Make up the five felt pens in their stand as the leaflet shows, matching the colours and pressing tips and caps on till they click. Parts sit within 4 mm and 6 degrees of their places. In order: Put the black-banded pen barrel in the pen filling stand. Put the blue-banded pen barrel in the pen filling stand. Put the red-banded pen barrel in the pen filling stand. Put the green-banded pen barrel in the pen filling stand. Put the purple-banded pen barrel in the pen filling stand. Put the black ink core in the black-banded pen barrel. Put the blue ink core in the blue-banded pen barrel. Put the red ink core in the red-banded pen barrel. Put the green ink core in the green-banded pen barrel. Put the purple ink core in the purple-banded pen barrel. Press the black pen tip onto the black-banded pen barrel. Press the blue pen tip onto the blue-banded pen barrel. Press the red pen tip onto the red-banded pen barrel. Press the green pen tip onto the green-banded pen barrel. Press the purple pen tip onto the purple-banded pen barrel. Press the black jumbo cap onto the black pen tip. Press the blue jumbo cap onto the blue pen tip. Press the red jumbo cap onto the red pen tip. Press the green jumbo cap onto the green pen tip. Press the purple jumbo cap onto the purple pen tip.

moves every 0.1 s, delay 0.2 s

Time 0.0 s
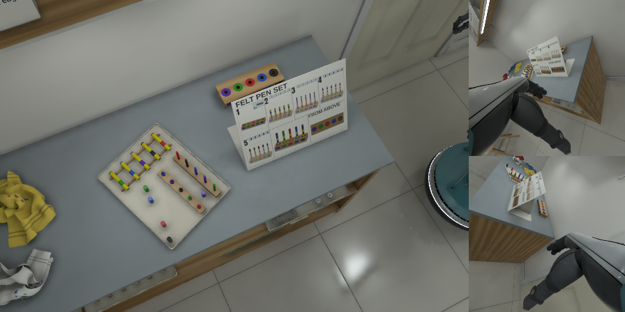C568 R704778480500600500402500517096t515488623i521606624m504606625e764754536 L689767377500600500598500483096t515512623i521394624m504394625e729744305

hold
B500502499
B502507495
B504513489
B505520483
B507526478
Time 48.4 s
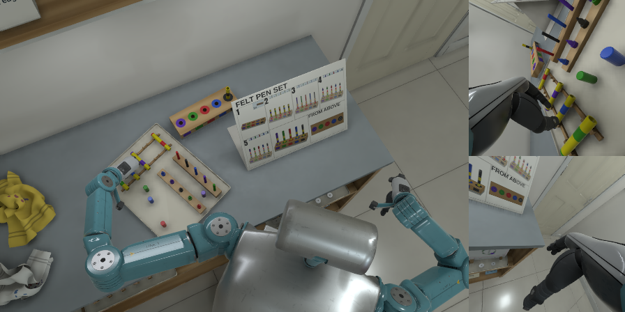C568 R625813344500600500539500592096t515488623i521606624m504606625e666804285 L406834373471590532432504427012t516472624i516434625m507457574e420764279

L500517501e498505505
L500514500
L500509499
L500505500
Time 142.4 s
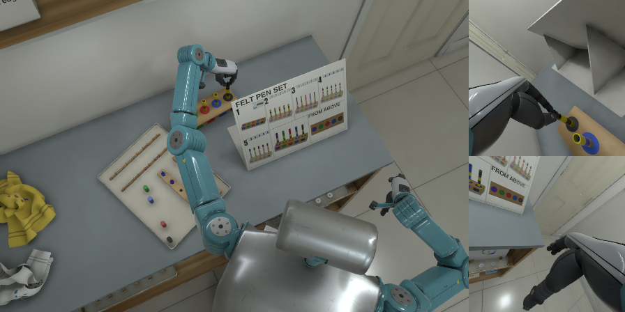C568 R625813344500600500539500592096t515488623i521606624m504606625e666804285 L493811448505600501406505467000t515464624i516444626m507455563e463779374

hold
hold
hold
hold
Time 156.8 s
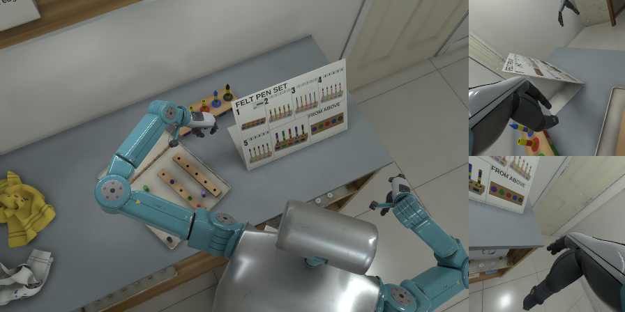C568 R625813344499600500539500592096t515488623i521606624m504606625e666804284 L476808393507600502405507470008t515470625i516436626m506457574e420756324

L493513448499514500500
L493515449499513500500
L493516450500513500500
L494518451500513500500
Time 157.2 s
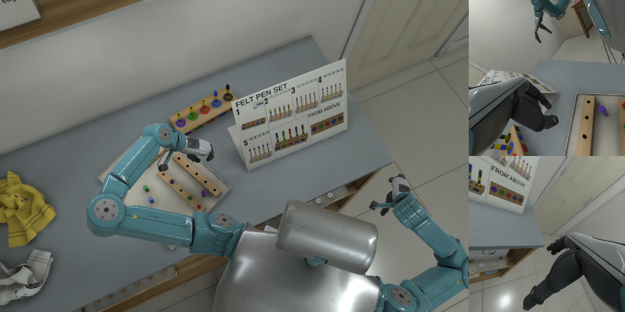C568 R625813344499600500539500592096t515488623i521606624m504606625e666804284 L474813371507600501401507489009t515470625i516436626m506457574e419750308

L494520452499513500500
L495521460499512500500e503496480
L496520470500509500500e503497489
L497516482500506500500
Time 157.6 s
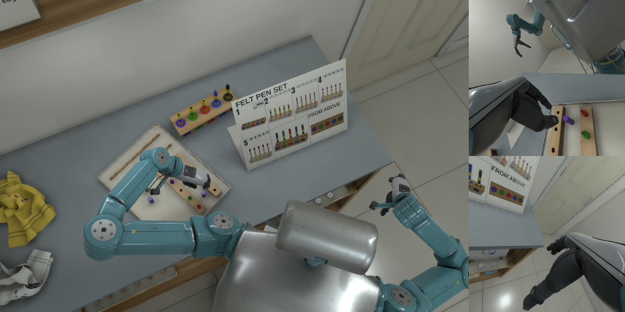C568 R625813344499600500539500592096t515488623i521606624m504606625e666804285 L471820350507600500401507508009t515470625i516436626m506457574e420748294

L498511492499504500500
L500506498
L500503500
hold
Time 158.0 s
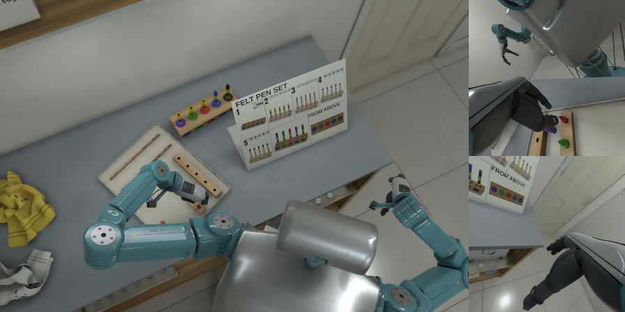C568 R625813344500600500539500592096t515488623i521606624m504606625e666804284 L470827341507600500402507518009t515470625i516436626m506457574e421748291

hold
hold
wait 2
L500509501
L500518501501500501500
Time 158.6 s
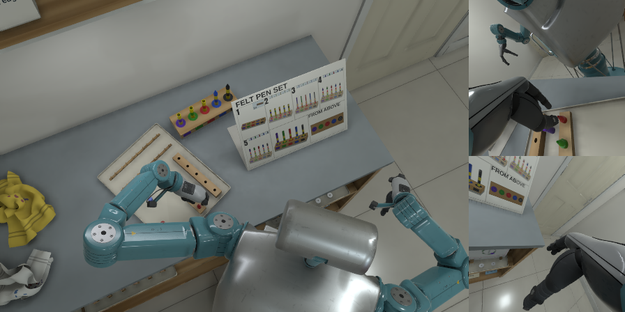C568 R625813344500600500539500592096t515488623i521606624m504606625e666804284 L470828341507600499402507519009t515470625i516436626m506457574e420748292

L500521501
L500519500
L500513500
L500507500
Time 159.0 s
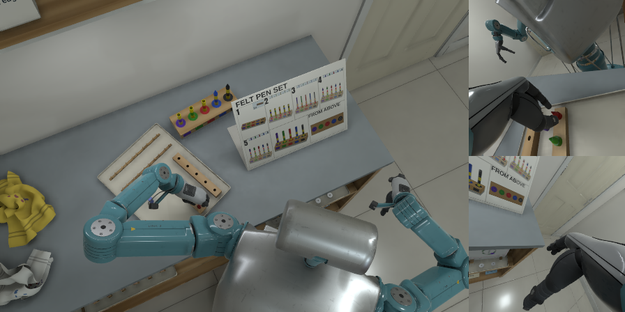C568 R625813344500600500539500592096t515488623i521606624m504606625e666804284 L470835341507600499402506519009t515470625i516436626m506457574e419750295

L500503500500499500500
hold
hold
Lt500496500i500503500
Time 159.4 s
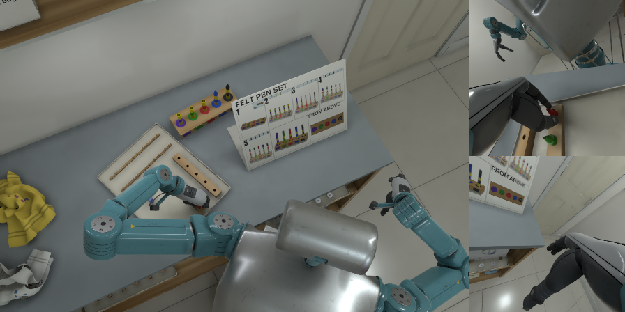C568 R625813344500600500539500592096t515488623i521606624m504606625e666804284 L470838341506600500402506518009t515470625i516436626m506457574e419751297

Lt500494500i500505500
Li500505500
Lt499495500i500506500
Lt500499500i500503500
Lt500495498i501505498
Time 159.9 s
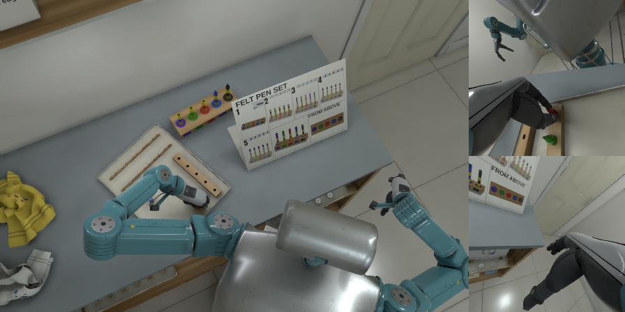C568 R625813344500600500539500592096t515488623i521606624m504606625e666804284 L470838341506600500402506518002t515466625i516440626m506457574e419751297

L500499500t501492497i501507497m500500498
L500494500m500500497
L500486501t501492498i501506498
L501476509500498500500t501492498i501507498m500500497
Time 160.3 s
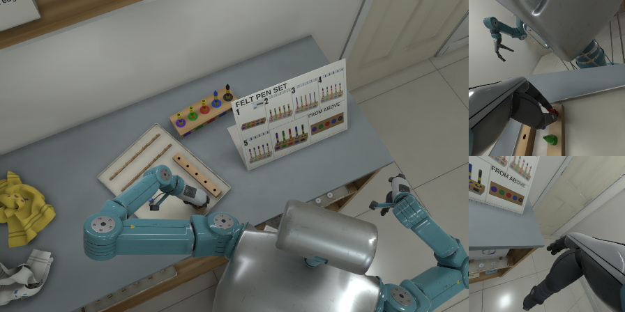C568 R625813344500600500539500592096t515488623i521606624m504606625e666804284 L470837341506600500402506518000t515464624i516443625m506457573e419751297

L501470518500497500500t501491498i501508498m500500497
L501469531500495500500t501490497i501510497m500500497
L501471543500494501500
L501475549499494501500t501489496i502510496m500500497
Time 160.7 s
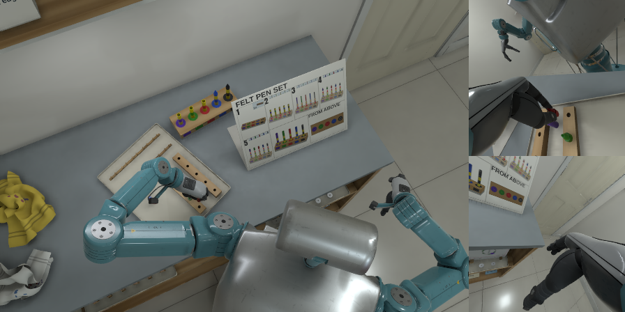C568 R625813344500600500539500592096t515488623i521606624m504606625e666804284 L470827347506600500401506515000t515463624i516443625m506457569e420749295

L502478551499494500500
L502481552500494500500
L502484553501494500500t501490497m500500497
L502486554501494500500
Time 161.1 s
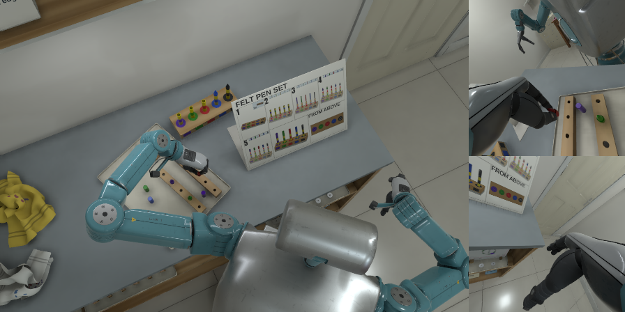C568 R625813344500600500539500592096t515488623i521606624m504606625e666804284 L470816367505600499400505506000t515463624i516443625m507456566e418752307

L502487554500493500500
L501488554500493501500i501510497m500499498
L501490554501494501500
L501492555501494501500
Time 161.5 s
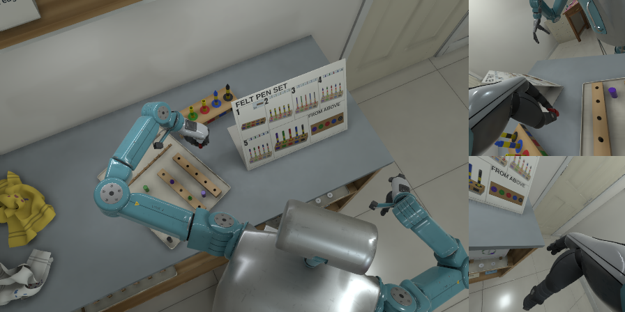C568 R625813344500600500539500592096t515488623i521606624m504606625e666804284 L471810390506600499400505497000t515463624i516443625m507456564e419761325

L501493556501494501500
L502495556501493501500
L502498555501493501500
L502503549501495502500
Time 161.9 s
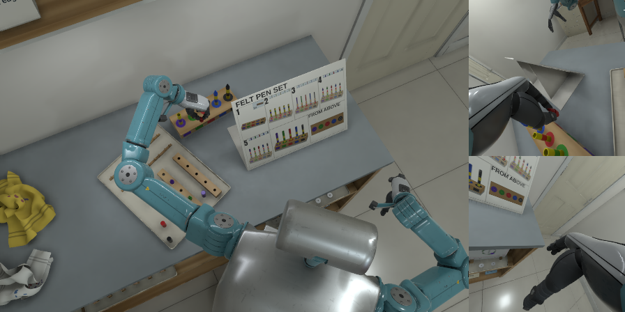C568 R625813344500600500539500592096t515488623i521606624m504606625e666804284 L471806414505600500401505488000t515463624i516443625m507455563e428776345

L502508540501496502500
L501509525501497502500
L499509512501498502500
L499506504
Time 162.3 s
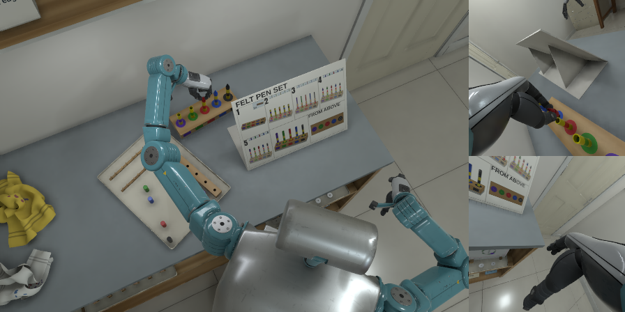C568 R625813344500600500539500592096t515488623i521606624m504606625e666804285 L472808432505600499402505480000t515463624i516443625m507455563e445781363

L500504501
hold
hold
hold
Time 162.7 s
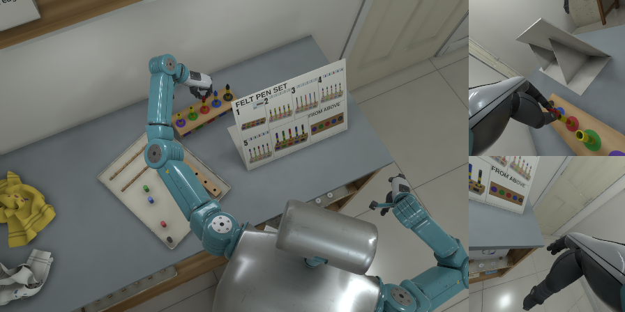C568 R625813344500600500539500592096t515488623i521606624m504606625e666804284 L472811434504600500402504479000t515463624i516443625m507455563e447781365

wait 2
L499500500
L498501501500500499500
L498502501
L499504500
L499506500t502489497
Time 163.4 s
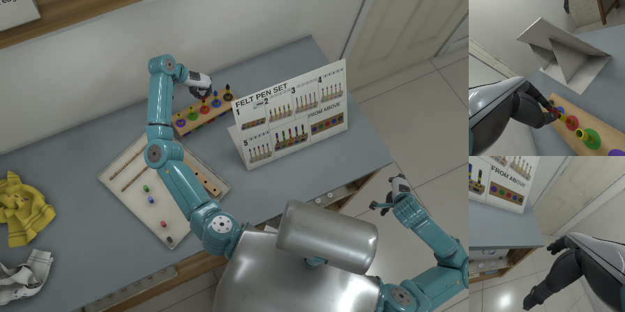C568 R625813344500600500539500592096t515488623i521606624m504606625e666804284 L471811434504600500402504479000t515463624i516443625m507455563e447782365

L499506500
L500506500
L500506500499500500500
hold
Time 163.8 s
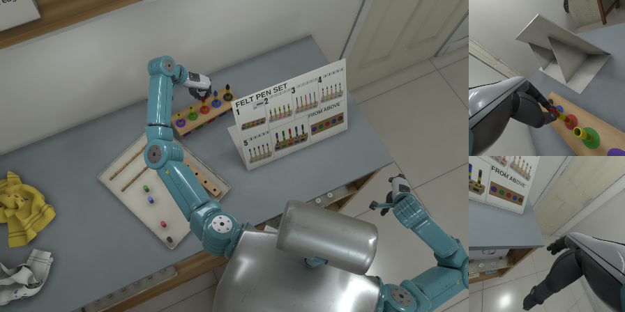C568 R625813343500600500539500592096t515488623i521606624m504606625e666804284 L471813434505600501402505479000t516463624i516443625m507455563e447782365

hold
hold
L500506500
L500508500
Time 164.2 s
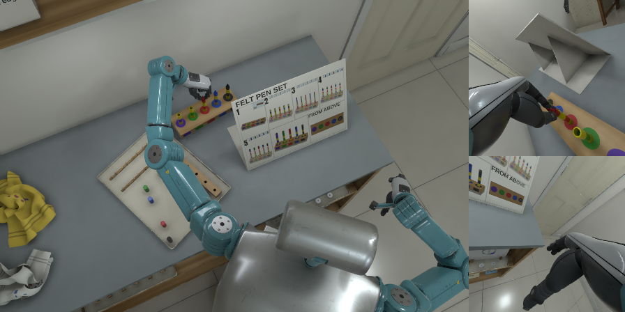C568 R625813343500600500539500592096t515488623i521606624m504606625e666804284 L471813434505600500402505479000t516462624i516443625m507455563e447782365

L500510500
L499512500
hold
Lt502491497i502509497
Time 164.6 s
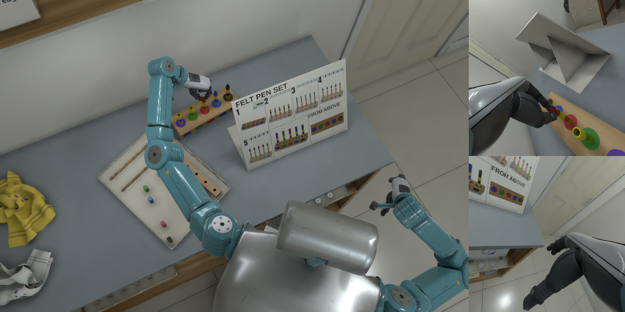C568 R625813343500600500539500592096t515488623i521606624m504606625e666804284 L471814434505600501402505479000t516462624i516443625m507455563e447783365

L500508500t502494498i501506498m500500502
hold
Lm500500503
Lt501495499i501505499
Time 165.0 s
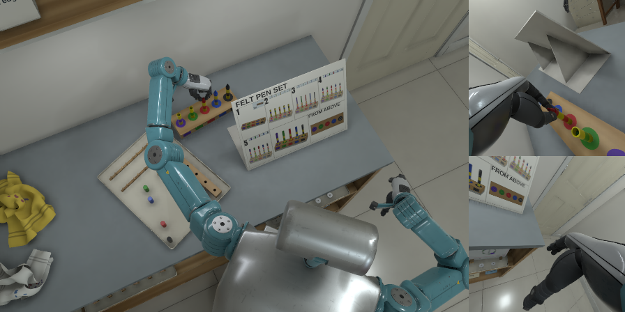C568 R625813343500600500539500592096t515488623i521606624m504606625e666804284 L471814434505600501402505479000t516462624i516443625m507455564e447783365

L499506500t500498500i500502500m500501500
L499504500t500501500i500499500m500500498
L499502500
L500501500t500502500i500498500
L500500500t500503500i500497500
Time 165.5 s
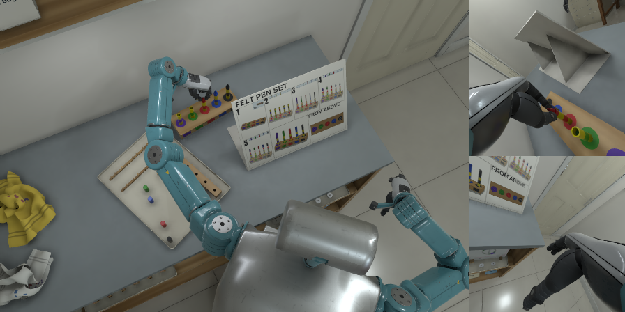C568 R625813343500600500539500592096t515488623i521606624m504606625e666804284 L471814434505600500402505479000t515463624i516442626m507456564e447783365

Lt500505500i499495500
hold
Lm500500502
L500494500t500502500m500503504
L500488498m500501507
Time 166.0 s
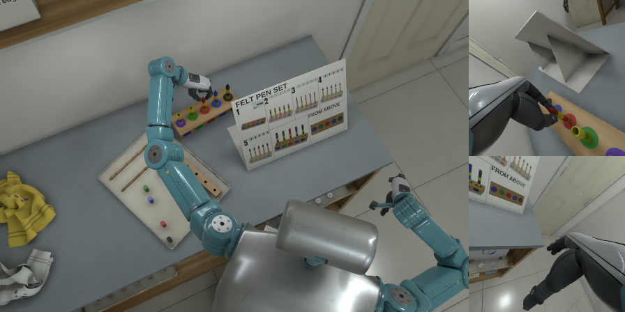C568 R625813344500600500539500592096t515488623i521606624m504606625e666804285 L471814434504600500402504479006t515468624i515437626m507455563e447783365

L499484486500501500500i500501500m500500504
L496485471m500500503
L493490457500502500500m500500502e458495462
L493496448500502499500
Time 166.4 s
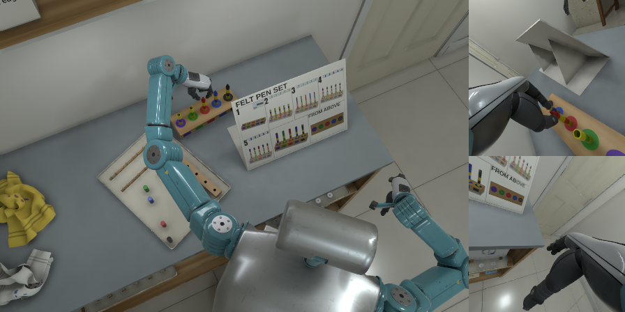C568 R625813344500600500539500592096t515488623i521606624m504606625e666804284 L471810432504600500402504480008t515469624i515436626m507457569e445782363

L493502444500502499500m499500502
L494504443500503499500m499500502
L494506443499503499500m500500502
L494508444499502499500m500500502e486452448
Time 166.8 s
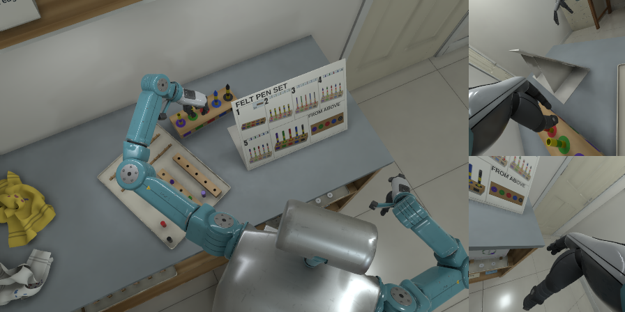C568 R625813344499600500539500592096t515488623i521606624m504606625e666804285 L468808412504600501402504482007t515469624i515437626m507457571e426776343

L493510445499502499500m500499502
L493511445499502499500
L493513445500502499500
L493515446500503499500
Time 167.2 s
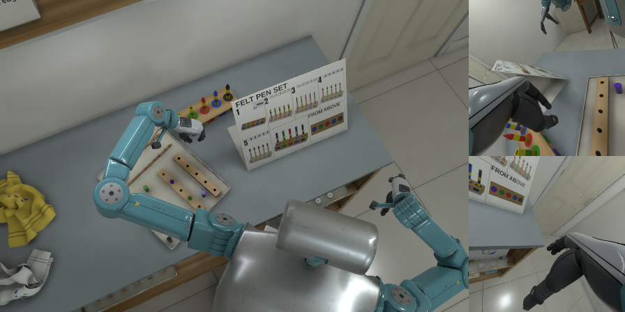C568 R625813344499600500539500592096t515488623i521606624m504606625e666804285 L466811388504600501401504486007t515469624i515437626m506457573e419755321

L493517447
L493519449499502499500
L494521455499503500500
L496522463
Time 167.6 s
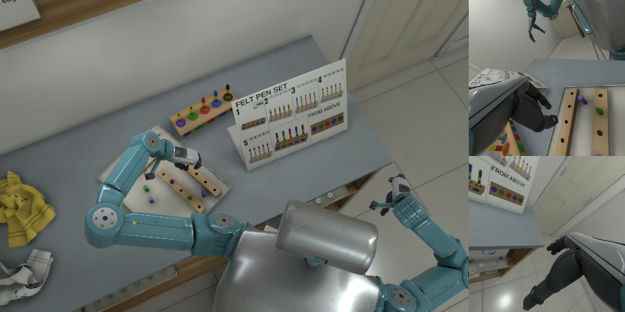C568 R625813344499600500539500592096t515488623i521606624m504606625e666804285 L463817365505600501401505489008t515469624i515437626m506457574e420748301

L498518477
L499512490500501500500e501499498
L499507497
L499504499
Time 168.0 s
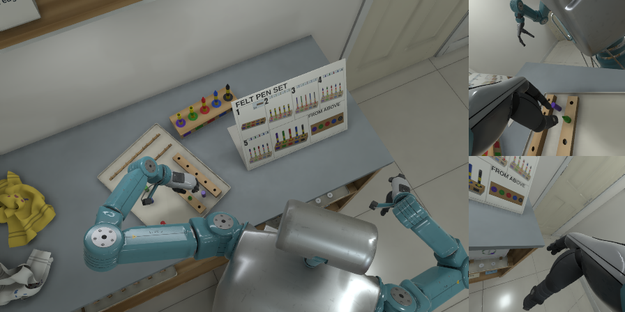C568 R625813344499600500539500592096t515488623i521606624m504606625e666804285 L462826349505600501401505491008t515469624i515437626m506457574e421747289

L500502500
hold
hold
hold
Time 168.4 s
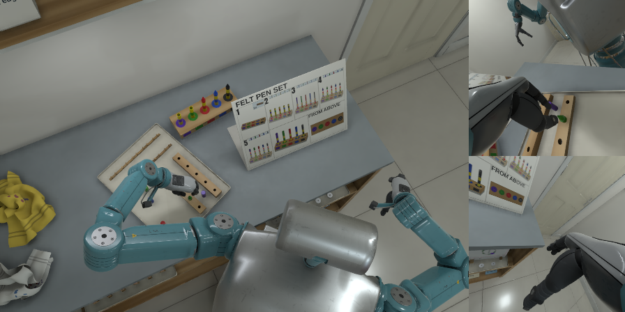C568 R625813344500600500539500592096t515488623i521606624m504606625e666804285 L461828349505600501400505492008t515469624i515437626m506457574e421747290

hold
L500509500
L500518501
L500521501
L500518500
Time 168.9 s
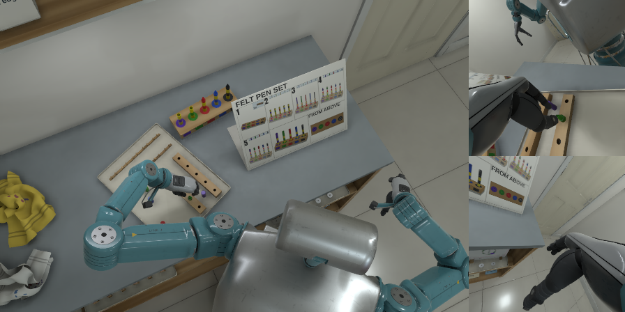C568 R625813344500600500539500592096t515488623i521606624m504606625e666804285 L461831349505600500400505492008t515469624i515437626m506457574e421747291

L500512500
L500507500
hold
hold
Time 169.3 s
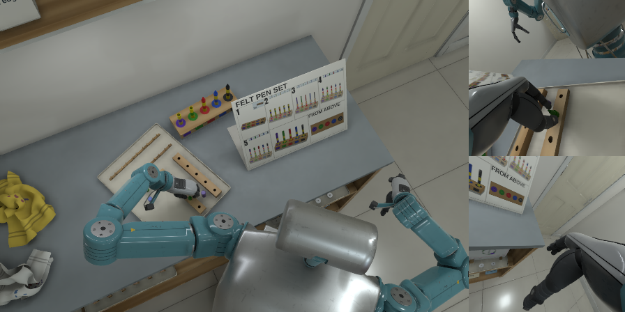C568 R625813344500600500539500592096t515488623i521606624m504606625e666804285 L461837349505600500400505492008t515469624i515437626m506457574e419750294

hold
L500500500499500500500t500496500i501506500
hold
Lt500496500i501506500
Lt500496500i501506500
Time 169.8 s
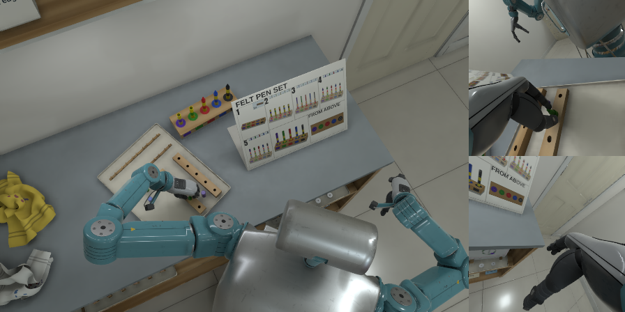C568 R625813344500600500539500592096t515488623i521606624m504606625e666804285 L461838349505600500400505492005t515468624i516439626m506457574e419750295

Lt499500500i500502500
Lt500496499i500505498m500500499
Lt501494498i501507497m500500497
hold
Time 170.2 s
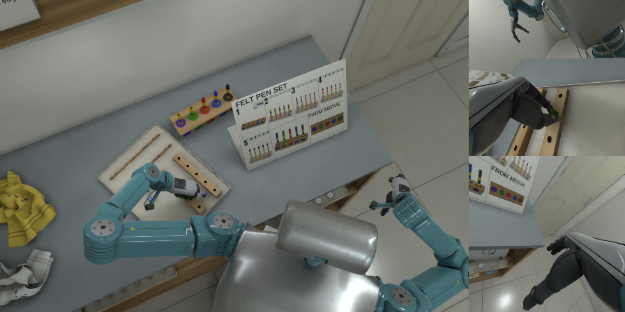C568 R625813344500600500539500592096t515488623i521606624m504606625e666804285 L462837349505600500400505492002t515466625i516443626m506457574e419750295

L500497500t501492498i501507498m500500497
L500491500m500500497
L500483505500499500500t501492498i501508498m500500497
L500475514500498500500t501491497i502509497m500500497
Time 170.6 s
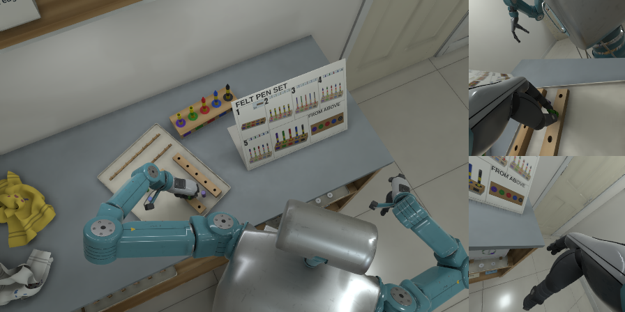C568 R625813344500600500539500592096t515488623i521606624m504606625e666804285 L461837349505600500400505492000t515465624i516444626m506456571e419750295

L500471526500497500500t501490497i502510497m500500497
L500472537500496500500t501488497i502511496m500500497
L500475545500495500500e497502528
L500477549500495500500m500500497e498504533
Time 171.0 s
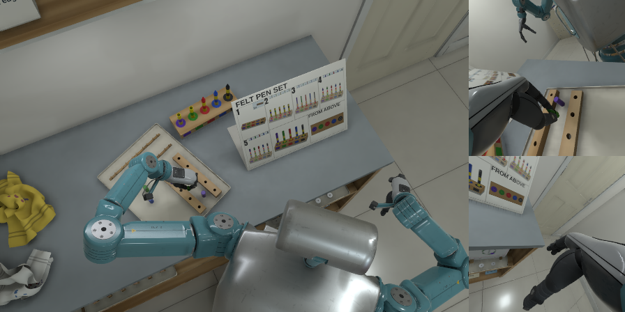C568 R625813344500600500539500592096t515488623i521606624m504606625e666804285 L461826357505600500401505489000t515465624i517444626m506456567e420749295

L500479550500495500500e498508535
L500481550501495500500e499512536
L500483551501495500500t501489496m500499498e501514538
L500485551501496500500e503518539
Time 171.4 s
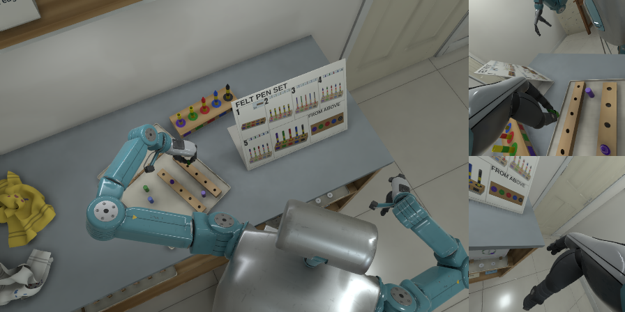C568 R625813344500600500539500592096t515488623i521606624m504606625e666804285 L461816378505600500402505482000t515465625i517445626m506456564e419751308

L500486552500495500500e505525541
L499487552501495500500e508532544
L500489553501495501500
L499492553501495501500
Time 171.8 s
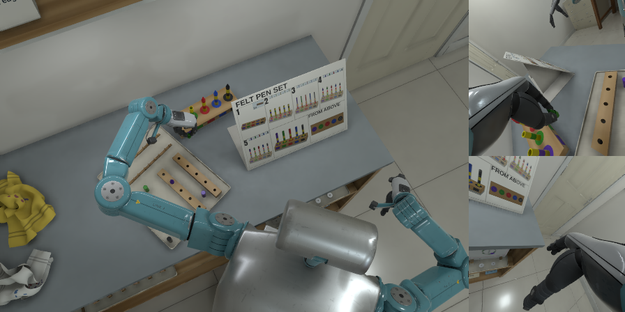C568 R625813344500600500539500592096t515488623i521606624m504606625e666804285 L461810400505600500403505475000t515465624i517445626m506455563e420759325

L499497550501495500500e530545551
L500503543500496501500e532526543
L501506530e525512529
L501508516501499502500
